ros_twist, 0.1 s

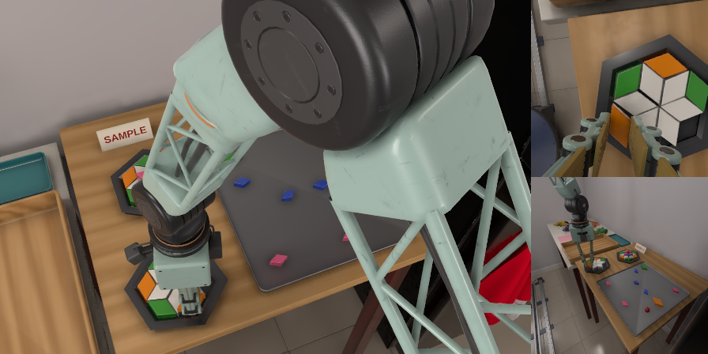R 613 252 69, 0 0 -100, 96 -26 0, 26. Camera 184 319 1026, 53 -25 -81, -38 -92 4

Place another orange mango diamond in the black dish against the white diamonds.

twist: {linear: {x: 0.000, y: 0.000, z: 0.000}, angular: {x: 0.00, y: 0.00, z: 0.00}}
gripper: {position: 0.025}
